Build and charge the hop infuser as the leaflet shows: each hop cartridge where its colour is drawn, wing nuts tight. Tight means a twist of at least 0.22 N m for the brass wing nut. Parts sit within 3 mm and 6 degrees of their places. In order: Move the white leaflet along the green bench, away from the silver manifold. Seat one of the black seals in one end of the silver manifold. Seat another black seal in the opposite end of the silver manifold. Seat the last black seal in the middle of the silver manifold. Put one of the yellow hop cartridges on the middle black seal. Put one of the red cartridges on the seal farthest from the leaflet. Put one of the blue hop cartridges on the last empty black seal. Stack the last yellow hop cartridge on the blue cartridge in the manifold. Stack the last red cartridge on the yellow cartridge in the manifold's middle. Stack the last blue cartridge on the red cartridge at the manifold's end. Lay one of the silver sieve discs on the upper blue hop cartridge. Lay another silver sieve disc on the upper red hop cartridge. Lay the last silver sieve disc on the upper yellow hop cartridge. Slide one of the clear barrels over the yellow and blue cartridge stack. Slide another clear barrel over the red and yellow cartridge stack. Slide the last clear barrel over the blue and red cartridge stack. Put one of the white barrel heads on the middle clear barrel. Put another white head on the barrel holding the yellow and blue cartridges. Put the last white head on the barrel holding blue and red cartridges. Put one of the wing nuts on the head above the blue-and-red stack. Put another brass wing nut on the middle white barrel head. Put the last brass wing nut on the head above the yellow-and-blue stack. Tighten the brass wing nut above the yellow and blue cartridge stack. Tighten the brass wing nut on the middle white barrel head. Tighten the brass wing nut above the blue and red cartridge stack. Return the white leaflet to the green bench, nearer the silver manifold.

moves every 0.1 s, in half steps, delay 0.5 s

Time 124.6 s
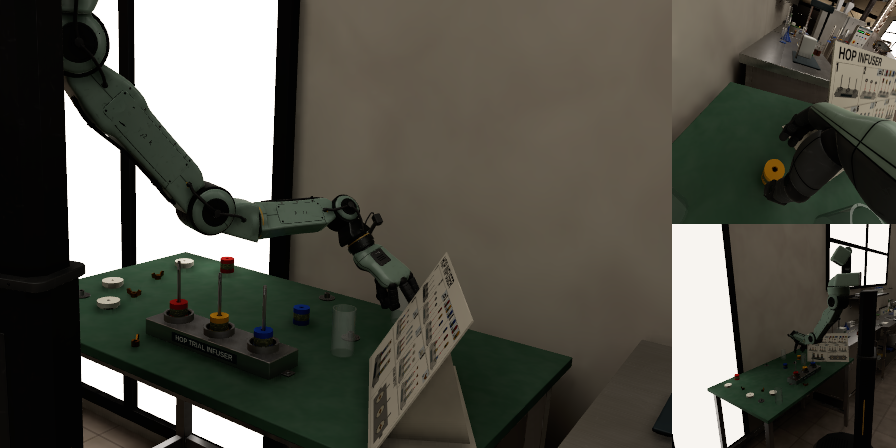C513 R545636649524595520565500424073t519510649i531602650m508602650r487548580e438572608

hold
hold
R503512499t500502500i500498500m500497500
R503526499t500506500i500495500m500493500
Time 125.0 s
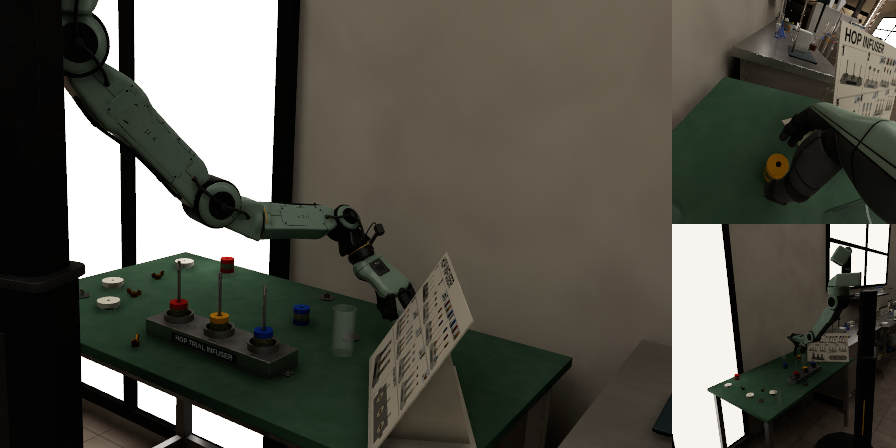C513 R545641648524595519562500422073t519510649i531602650m508602650r487548580e441569611

R501534498t500509500i500491500m500490500
R501534498t500511500i500490500m500489500
R500522500t500510500i500489500m500489500
R500512500t500510500i500489500m500489500
Rt500510500i500489500
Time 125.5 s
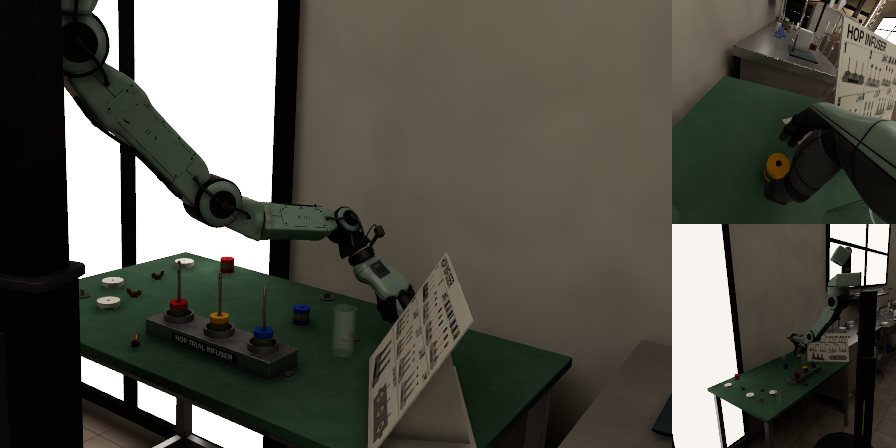C513 R546643648524595519562500422071t519511649i531601650m508601650r487548580e441569611

Rt500510500i500494500m500494500
Rt500499499m500498499
Rt501505498i499496499m500495498r500500499
Rt501512497i499493498m500492497r500500496
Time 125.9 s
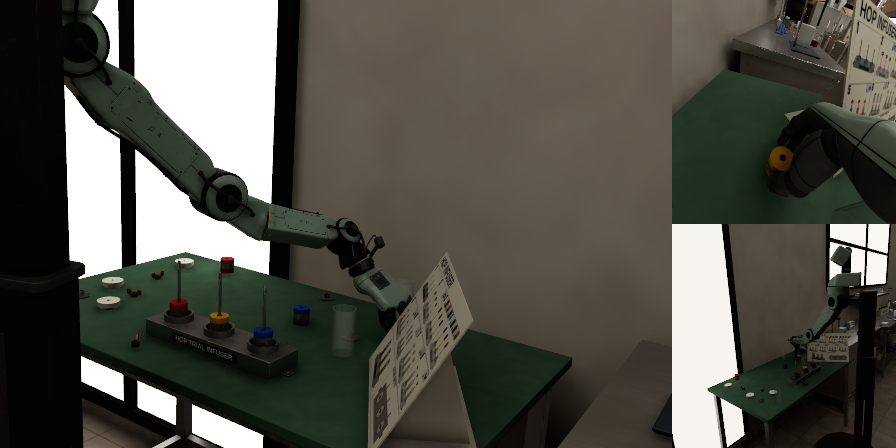C513 R546649648524595519562500422046t519523649i531589650m508587650r487548580e444566613

Rt502519496i499491498m500491497
R500490500t501518496i499492498r500500496
R500480500t501519496i499491498m500491497r500500496
R498466499
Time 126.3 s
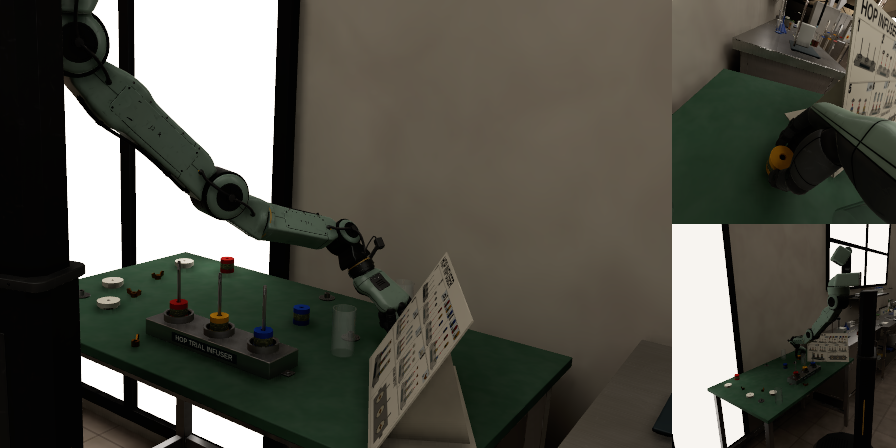C513 R546650648524595519562500422037t519527649i531582651m508582650r487548580e444565613

R498454499r500500497
R500450500r500501497
R500458500
R500476500r500501497
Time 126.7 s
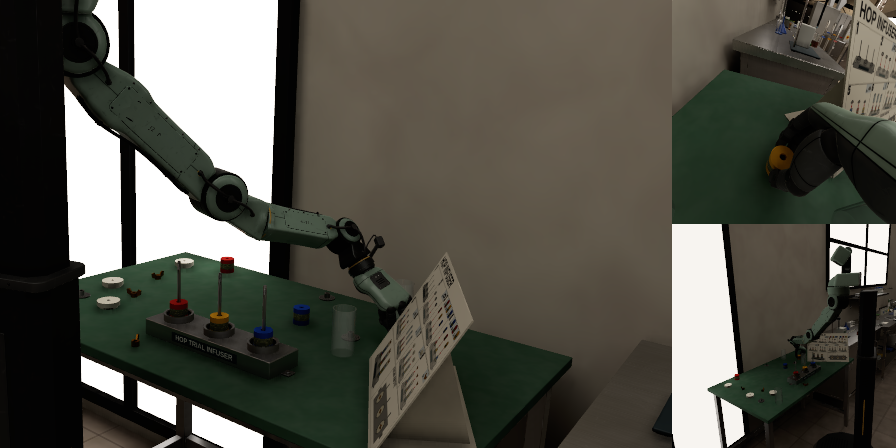C513 R546648648524595519562500422034t520528648i531581650m508581650r487548575e444566613

hold
hold
Rr500502499
R500496500498498499500
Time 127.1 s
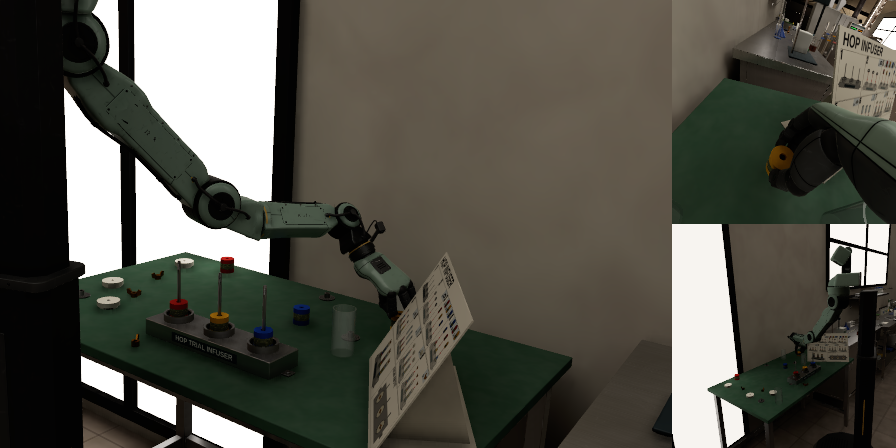C513 R546639648524595519562500422033t520528649i531581650m508581650r487549571e441569611

R500488500498494499500
R498478499500490500500
R493462496502484501500
R488446492500478500500
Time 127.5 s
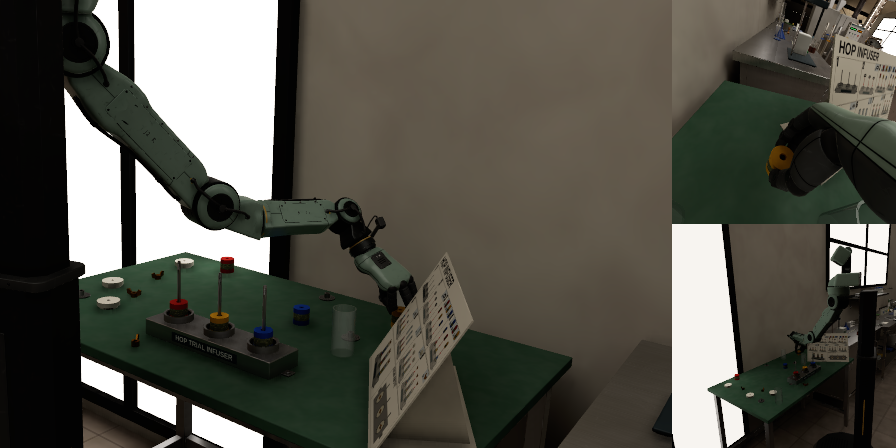C513 R546637648524595519562500422033t520528649i531581650m508581650r487549569e440570610

R479440489500474500500
R471440486500472500500
R466440483500470500500
R459442479502468501500
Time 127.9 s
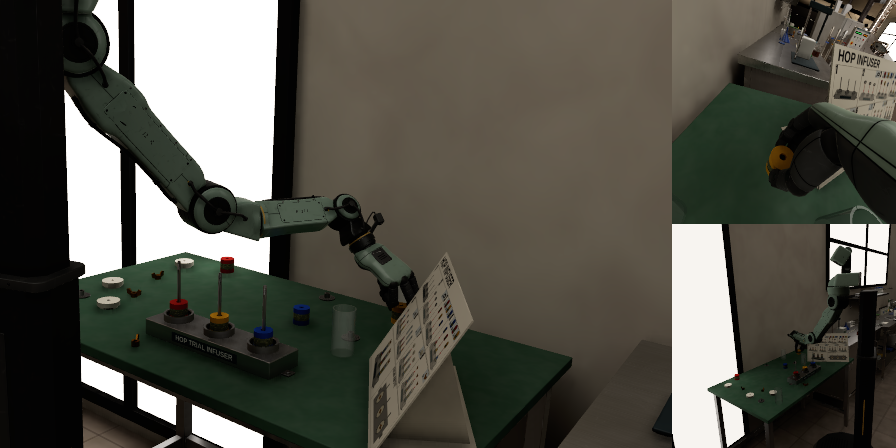C513 R546633648523595520567500425033t520528649i531581650m508581650r487551568e439572609

R450442475502466501500
R443446471500464500500
R438450470499462502500
R435454468499462502500
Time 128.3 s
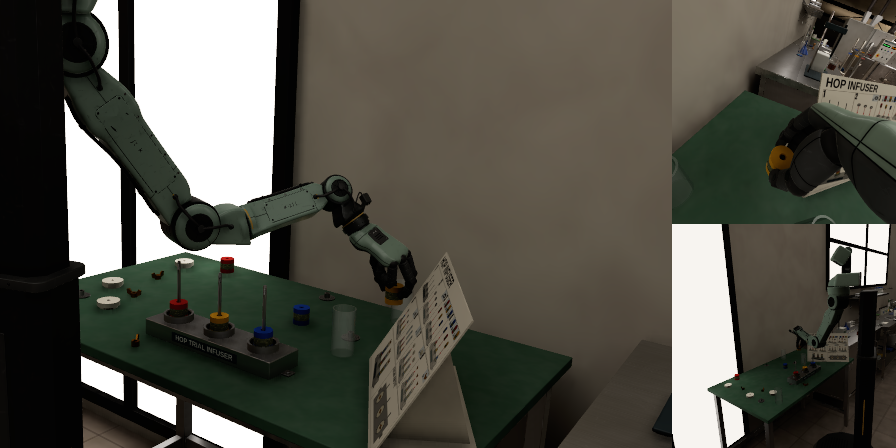C513 R540620646519595524580499440033t520528649i531581650m508581650r487551568e432579602

R433458467501462503500
R430464465501464503500
R427466465501464503500
R426470467501462503500
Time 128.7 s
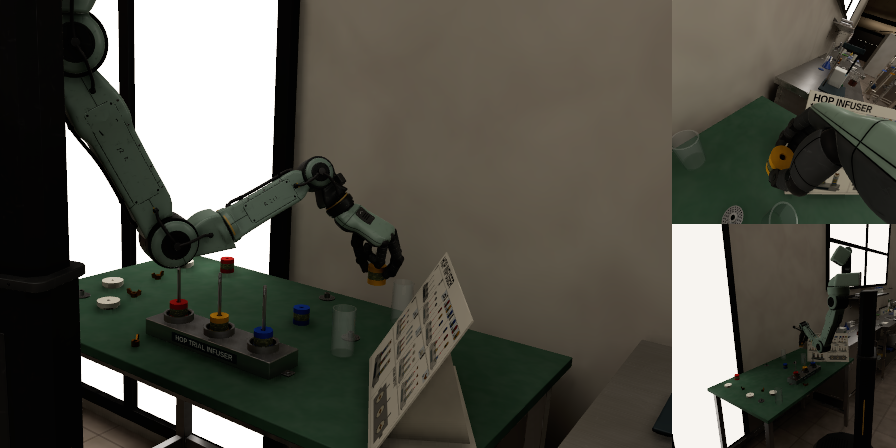C513 R528607640512595528593499464033t520528649i531581650m508581650r487551568e423586593

R427474465499462502500
R426480464499462502500
R424484463501462503500
R424490463500462504500
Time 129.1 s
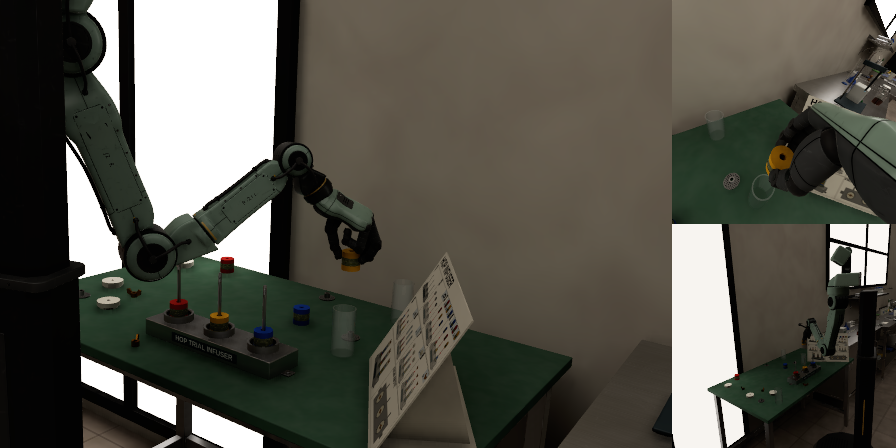C513 R513598633504595530600499491033t520528649i531581650m508581650r487551568e414590585

R424496463500462504500
R423506465501464503500
R426518467501464503500
R439534473498466503500
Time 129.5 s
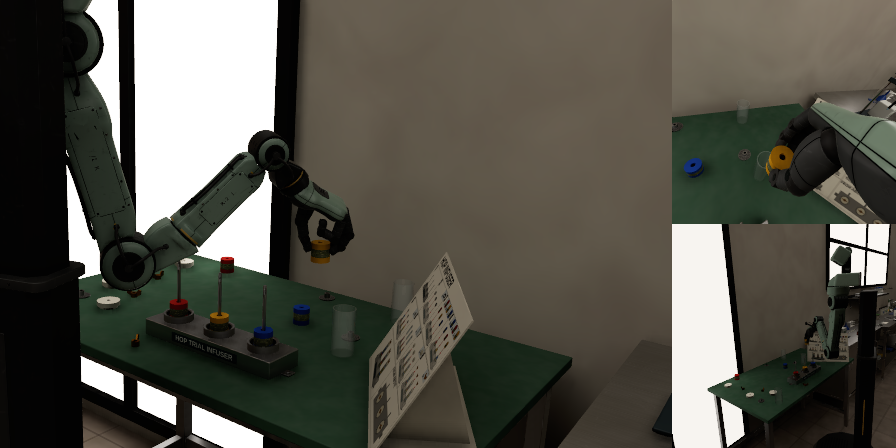C513 R494592624494595530597499523033t520528649i531581650m508581650r487551568e405594577

R458544480498470503500
R478542490501480503500
R493528496501490503500
R498514499
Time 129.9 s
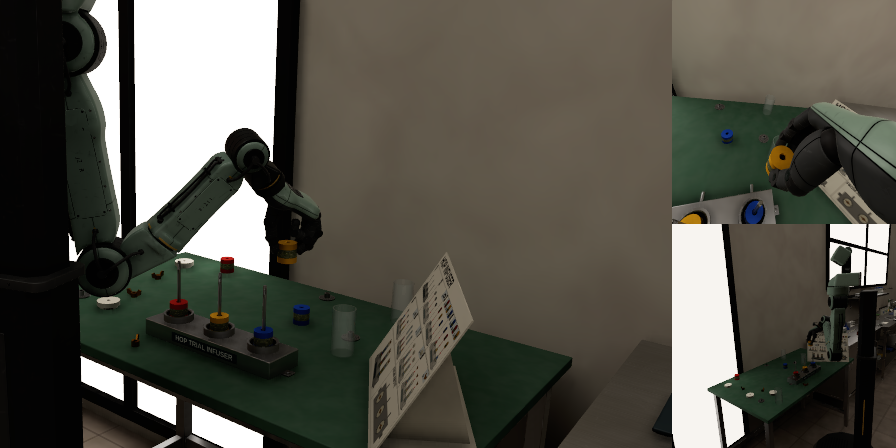C513 R478593617487595527589499546033t520528649i531581650m508581650r487551568e398595574

hold
hold
hold
hold
